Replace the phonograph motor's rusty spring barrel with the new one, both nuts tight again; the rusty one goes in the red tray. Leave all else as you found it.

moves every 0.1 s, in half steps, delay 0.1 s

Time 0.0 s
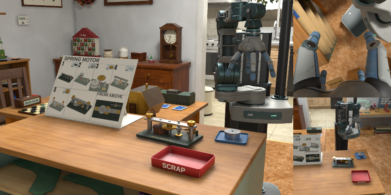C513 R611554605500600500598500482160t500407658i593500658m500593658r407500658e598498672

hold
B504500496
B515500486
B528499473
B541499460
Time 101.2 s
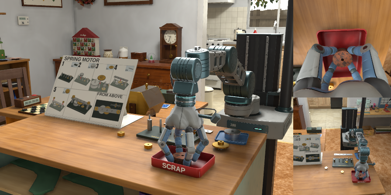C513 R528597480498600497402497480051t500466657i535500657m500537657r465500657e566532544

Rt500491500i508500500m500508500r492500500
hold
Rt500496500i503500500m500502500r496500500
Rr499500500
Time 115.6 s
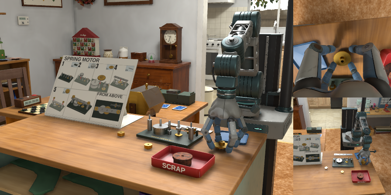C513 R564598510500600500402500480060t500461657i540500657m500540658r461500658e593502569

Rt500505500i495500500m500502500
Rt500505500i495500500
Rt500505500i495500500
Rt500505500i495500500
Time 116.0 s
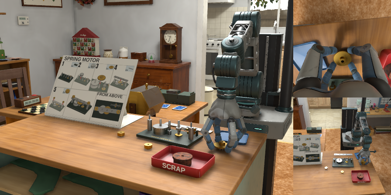C513 R564598511500600500402500480056t500467657i534500657m500542658r459500658e593502569

Rt500505500i495500500
Rt500501499i497500499m500496499r504500499
Rt500505497i491500496m500489497r511500497
Rt500509495i485500493m500481494r518500494
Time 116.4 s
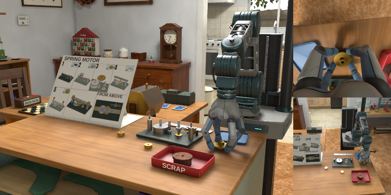C513 R564598511500600500402500480051t500472657i530500658m500542658r459500658e594502569

Rt500511496i483500493m500481494r519500494
hold
hold
R500480500t500509496i484500493
R498456502
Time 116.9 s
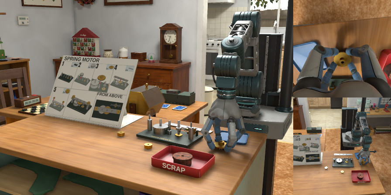C513 R564599511500600500402500480048t500473656i529500657m500540657r462500657e593502569

R488430508
R474416517
R452416530
R433430542
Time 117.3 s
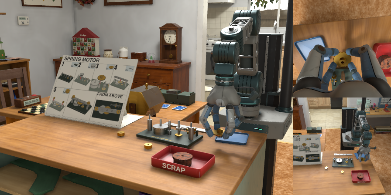C513 R562586512500600500402500480048t500473656i529500657m500540657r462500657e594500574

R418450553
R411468558
R406482561
R407492559
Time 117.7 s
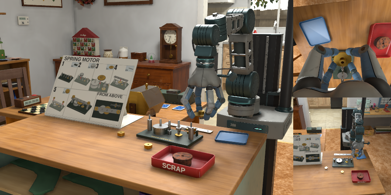C513 R546574522500600500402500480048t500473656i529500657m500540657r462500657e589499580

R413502556
R423510548
R443518536
R462526524
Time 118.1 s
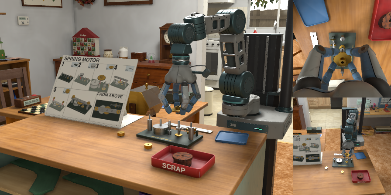C513 R528574534500600500402500480048t500473656i529500657m500540657r462500657e580499583

R483528511
R495524503
R500516500
hold
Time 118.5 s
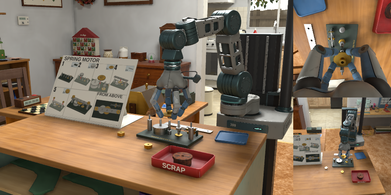C513 R522580537500600500402500480048t500473656i529500657m500540657r462500657e576500583

hold
hold
R502500498
Rt500509497i484499493m501481494r518499494
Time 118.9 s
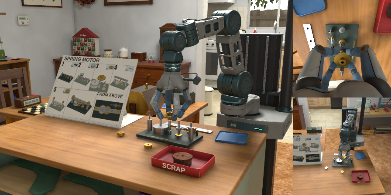C513 R523581537500600500402500480048t500473656i529500657m500540657r462500657e576500583

R500500500
hold
Ri484499493m501482494r518499494
Ri484499493m501482494r518499494
Ri484499493m501482494r518499494
R500500502i484499493m501482494r518499494
R499504504i484499493m501482494r518499494
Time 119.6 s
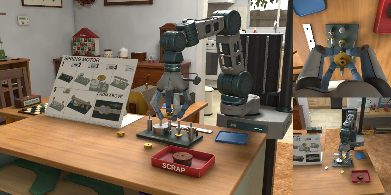C513 R523581537500600500402500480048t500473656i529500657m500539657r462500657e576500583

R499506504i484499493m502482494r518499494
R500508502t500509497i484499493m502482494r518499494
R500508500i484499493m502482494r518499494
R500508500i484499494m502482494r518498494
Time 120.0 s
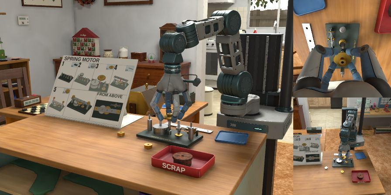C513 R522582538500600500402500480048t500473656i529500657m500539657r462500657e576500583

R500506500i484498494m502482494r518498494
Ri484498494m502482494r518498494
Ri484498493m502482494r518498494
R502500500i484498493m502482494r518498494
Ri484498493m502482494r518498494
R500502500i484498493m502482494r518498494
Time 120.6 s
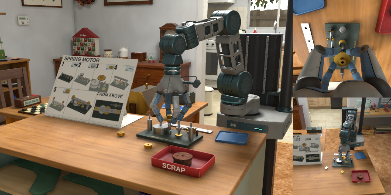C513 R522583538500600500402500480048t500473657i529500657m500539657r462500657e576500583

R500516500i484498493m502481494r518498494
R500530500i484498493m502481494r518498494
R500536500i484498493m502482494r518498494
R500532500t500507498i488499495m502486496r514498496
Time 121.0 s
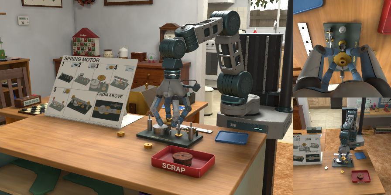C513 R522588538500600500402500480048t500473657i529500657m500539657r462500657e575501582

R500518500t500502499i496499499m501495499r505499499
Rt500499500i501500500m500501500r499500500
Rt500497500i503500500m500503500r497500500
Rt500495500i505500500m500505500r495500500
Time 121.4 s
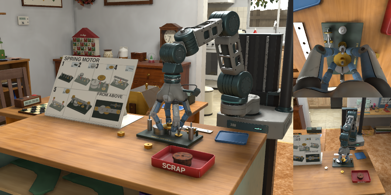C513 R522591538500600500402500480051t500471657i530500657m500541657r460500657e575501581

R500502502t500485500i514500500m500511500r490500500
Rt500487500i512500500m500512500r489500500
Rm500510500r490500500
R500500500i503500500m500504500r497500500
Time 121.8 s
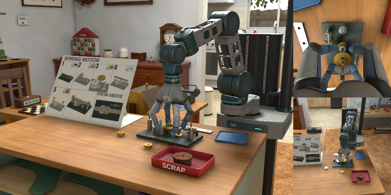C513 R522591538500600500402500480075t500458657i542500657m500551657r451500657e575501581

Rm500497500r504500500
Rm500492500r508500500
Rm500491500
Rm500493500
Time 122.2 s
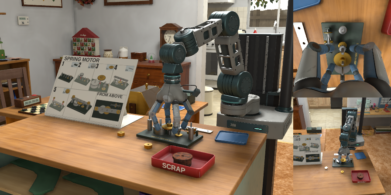C513 R522591538500600500402500480074t500456657i543500657m500549657r453500657e574501581

Rm500495500r503500500
R500490500t500495500i505500500m500502500r497500500
R500472500r496500500
R500456500m500504500
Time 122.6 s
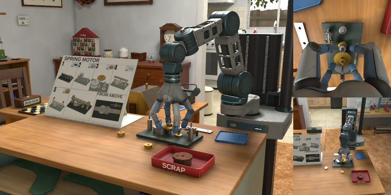C513 R522590538500600500402500480073t500454657i545500657m500546657r454500657e575501581

R500448500m500502500
R505452507t500511500i492500500m500490500r510500500
R514460522t500501501i497500500m500496500r504500500
R527474543t500505499i490500498m500490498r510500498
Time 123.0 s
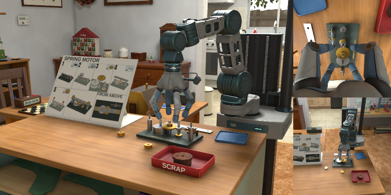C513 R523580539500600500402500480068t500457657i544500657m500544657r456500657e577500584

R542486567t500505500i495500500m500495500r505500500
R553500584t500505500
R557510591t500503501i498500501m500498501
R553522584t500503499i495500499m500495499r505500499
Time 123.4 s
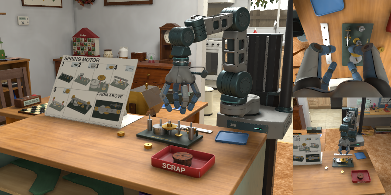C513 R532578553499600499402499480058t500461657i539500657m500538657r462500657e588497593

R542532569t500508497i487500496m500487496r513500496
R528538547t500501500i500500501m500501500r499500500
R513536523i504500501m500504501r496500501
R505524507
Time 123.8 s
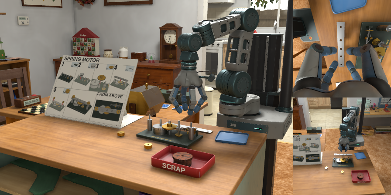C513 R540584566500600499402499480048t500465656i533500656m500533656r467500656e599498602

R502512500i503500501m500503501r497500501
hold
hold
R498500500
hold
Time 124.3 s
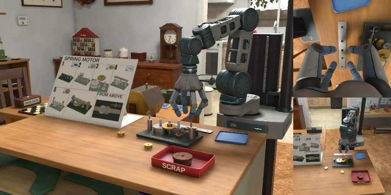C513 R540587566500600500402500480055t500463657i537500658m500537657r463500657e599497602

hold
hold
R500514500
R500530502
R498544502
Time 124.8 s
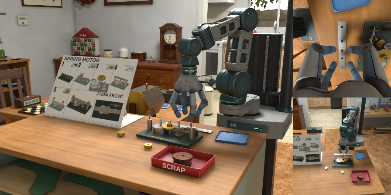C513 R540589566500600500402500480055t500463657i537500658m500537657r463500657e598497601

R498548502
R500544500
R500532500t500504500i494500500m500495500r505500500
R500520500
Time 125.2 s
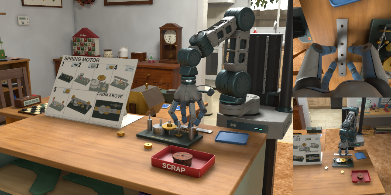C513 R540598566500600500402500480055t500463657i537500658m500537657r463500657e594497599

R500510500t500504500i494500500
Rt500504500i495500500m500495500r505500500
Rt500504500i495500500
Rt500504500i494500500m500496500r505500500
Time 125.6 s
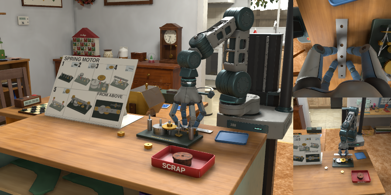C513 R540599566500600499402500480044t500468657i532500658m500531657r468500657e593497598

Rt500499500i494500500m500495500r505500500
Ri494500500r502500500
Ri494500500m500501500r499500500
Rt500506498i491500496m500492497r509500497
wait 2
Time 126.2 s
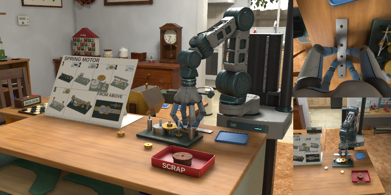C513 R540599566500600499402500480039t500469657i527500658m500527657r470500658e593497599

Ri495500498m500495498
Rt500503499i495500498m500495498r507500497
Rt500504499i493500498m500494497r508500497
Rt500504499i492500497m500492497r509500497
Rt500505498i491500496m500491496r510500496
Ri490500496m500490496r511500496
Rt500506498i489500495m500489495r512500495
R502504500t500507497i487500494m500488494r514500494
R502492500t500508497i486500494m500486494r515500494
R502474500t500509497i485500493m500485493r516500493
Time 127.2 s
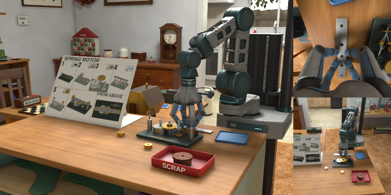C513 R540599566500600500402500480031t500474656i524500656m500524656r474500656e593497599

R494446490t500510496i484500492m500484492r517500492
R483422478i483500492m500483492r518500492
R469418456t500511495i482500491m500482491r519500491
R457428437t500512495i481500491m500481491r520500490
